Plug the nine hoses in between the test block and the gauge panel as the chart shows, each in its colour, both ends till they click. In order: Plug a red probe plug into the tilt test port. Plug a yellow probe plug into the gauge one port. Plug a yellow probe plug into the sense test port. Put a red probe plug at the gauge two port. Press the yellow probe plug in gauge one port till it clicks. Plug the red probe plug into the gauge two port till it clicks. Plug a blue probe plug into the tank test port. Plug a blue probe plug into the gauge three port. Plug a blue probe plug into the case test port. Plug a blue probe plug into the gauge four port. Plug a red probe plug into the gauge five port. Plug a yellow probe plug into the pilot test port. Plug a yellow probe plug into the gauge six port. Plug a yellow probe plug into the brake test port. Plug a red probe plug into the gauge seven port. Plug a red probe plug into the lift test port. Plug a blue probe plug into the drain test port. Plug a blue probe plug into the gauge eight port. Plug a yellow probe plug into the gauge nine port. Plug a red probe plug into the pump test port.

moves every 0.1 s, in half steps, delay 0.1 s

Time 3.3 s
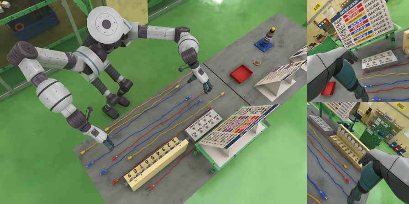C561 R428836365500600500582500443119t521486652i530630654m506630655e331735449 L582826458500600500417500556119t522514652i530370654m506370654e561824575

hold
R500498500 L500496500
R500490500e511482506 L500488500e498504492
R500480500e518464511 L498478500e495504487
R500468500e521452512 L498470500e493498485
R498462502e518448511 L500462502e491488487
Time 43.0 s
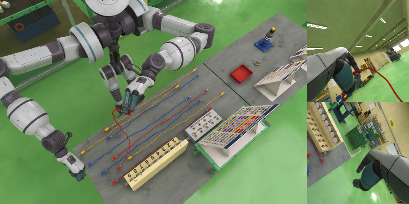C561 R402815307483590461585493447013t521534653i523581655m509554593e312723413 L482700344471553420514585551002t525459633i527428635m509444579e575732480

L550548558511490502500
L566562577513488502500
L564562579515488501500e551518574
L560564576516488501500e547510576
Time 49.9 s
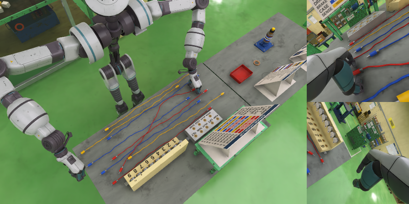C561 R402815307483590461585493447013t521534653i523581655m509554593e312723413 L588896495500600500438500579022t524471633i525411635m509446589e588775608

L500432502m500500502
L502394500i500502500
L500382500i500504500
L498408500
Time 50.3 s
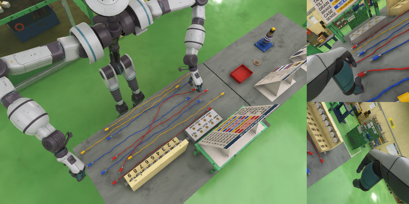C561 R402814307483590461585493447013t521534653i523581655m509554593e312723413 L589885495500600500438500579023t524471633i525409635m509446592e586770613

L498452500
Li500501500
hold
hold
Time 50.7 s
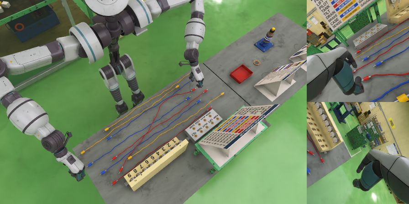C561 R402815307483590461585493447013t521534653i523581655m509554593e312723413 L588873495500600500438500579021t524471633i525413635m509446593e583765618

Li500500501
L500498500t501502504i499496507
Lt501514515i497482516
Lt500527520i496467518
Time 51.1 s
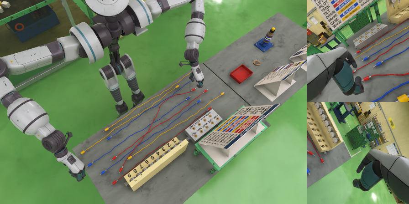C561 R402814307483590461585493447013t521534653i523581655m509554593e312723413 L588873495500600500438500579022t524471634i525412637m509446593e583765618

Lt499536515i498467511
Lt498529505i500476501
Lt498516499
Lt498507498
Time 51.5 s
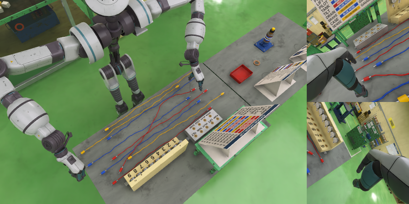C561 R402815307483590461585493447013t521534653i523581655m509554593e312723413 L588873495500600500438500579076t524507654i521375654m509446593e583765618

hold
hold
hold
hold
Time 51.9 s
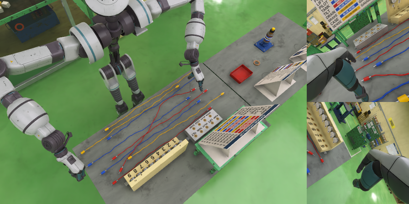C561 R402815307483590461585493447013t521534653i523581655m509554593e312723413 L588873495500600500438500579085t522514652i522370653m509446593e583765618

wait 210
R505510524495506507500 L498482498509500486500t500499500i500505501
R511520549488512512500 L493466495517502472500t500496501i500511502
R520530580484516513500 L490460492520502466500t500493502i500513502
R521536598484516513500 L491466494518502468500t500491501i500513501e521512463
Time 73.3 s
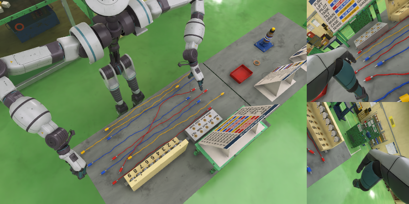C561 R402816311478588459583495444013t521534653i523581655m509554593e310726414 L588870495508599505439501579081t522512652i522376654m509446593e584766616

R523542610486514513500 L493470495517502472500t500489500i500511500
R524546612488510511500 L495476495515502475500t500489500i500511500
R526546611490510510500 L493484495516502479500t499490500i499511500
R525550609492510510500 L493488495514502479500t500490500i500511500
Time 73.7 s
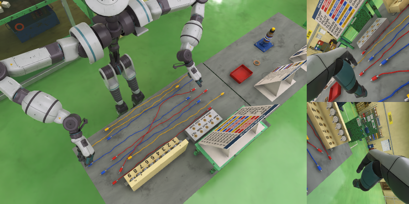C561 R406824332467582453578495437013t521534653i523581655m509554593e307732415 L588863494528595516440504580061t522500653i522391655m509446593e588768610

R530554604492510510500 L493490495514502479500t500489500i500511500
R537558595492510510500 L493494493514500479500t500490500i501511500
R549558574492508510500 L493498495513500481500t500490500i501511500
R557554552494508509500 L495500495511502482500t500490500i501511500
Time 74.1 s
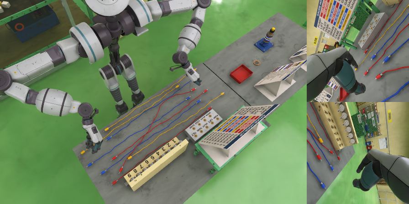C561 R412834352460576450574494432013t521534653i523581655m509554593e309748410 L587861494541588524442505581042t522488653i522405655m509446593e591772602

R561556543494508509500e551684468 L495504495511502482500t500490500i500505500
R562562555492510510500e566686475 L495510495513502481500t500490500i500505500
R557572573490510510500e575686489 L495516495514500479500t500490500i500504500
R543576587490510510500e569676511 L495522497514500477500t500490500
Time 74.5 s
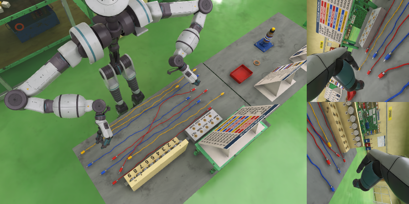C561 R423845363453572448570494429013t521534653i523581655m509554593e318783404 L586861493552580530443506582026t521476653i522414655m509446593e594777594

R525578595490510512500 L495526497512502479500t500497499i501506499e511532443
R507574598490510512500 L496530499512502479500i500501500
R491572600492510510500 L495534497511502482500t500499500
R479568600493508507500 L495540497511500484500t500496500i500503500
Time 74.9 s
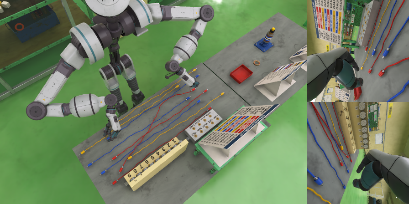C561 R429859381445565447565493424013t521534653i523581655m509554593e330813407 L586865493563569536445507583016t521469653i523420654m509446593e596783583

R470564596495506507500 L498540498508500486500t501488498i502511497m500500497
R467562582497504505500 L498544500504500491500t500499500i500499500m500500501
R470556565e486532545 L498544500t499501501m500500501
R476542545e483526548 L498536498502502500500
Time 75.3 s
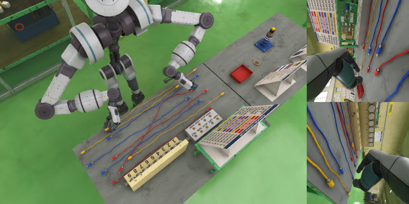C561 R424872400441561447562493422013t521534653i523581655m509554593e331825416 L586873493569560540445508583006t522462652i524426653m509446591e596791575

R485528529500500502500e484524544 L500524500
R492514512e491514526 L500512500500500500500
hold
hold
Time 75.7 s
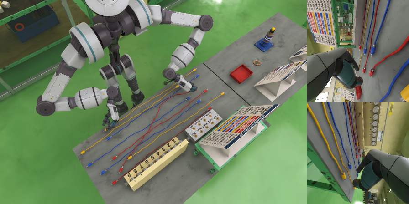C561 R420879407440560447562493422013t521534653i523581655m509554593e328830424 L586879493569560540446507584014t521466654i523418655m509446593e596793574

hold
R499540504t500501500e492522540 L500540502t501498499e498512488
R497574507t500502500i500499500e484542574 L501576504500502500500i500501500e494528479
R496574509t500506499i500495499m500500498e487538568 L501574504
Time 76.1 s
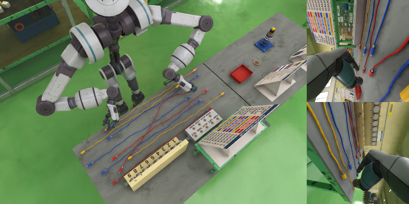C561 R420881406440560447562493422013t521534653i523581655m509554593e327831426 L586881492569560540446507584013t521466654i523418655m509446593e595794573

R498542502t500501500i500499500m499500500 L500542502
R502522500m500500501 L501520496
R498522500m500500501 L498520500
L500512500
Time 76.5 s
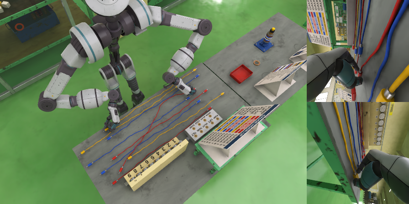C561 R420891407440560447562493422009t522537653i523579655m508554592e326836435 L586892493570560539446507584011t522464653i523419655m509446593e594799570

R498508500 Lt503501501
R500506500t503500501i500499500 Lt503498500i501504499m500500499
R500506500t503503501i501496500 Lt504490498i502512497m500500497
Rt503503501 Lt504482495i503521494m500501496
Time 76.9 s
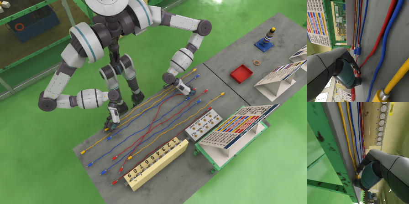C561 R420892407440560447562493422009t519538653i523581655m509554593e326837436 L585892493570560539446508584011t519463652i523419655m509446593e594799569

Rt503505500i501495500 Lt505478493i504524492m500500496
Rt503506500i501494500 Li503521493m500500496
Rt503506500i501493500 Li504521493m500500496
Rt502506500i501492499 Lm500500496
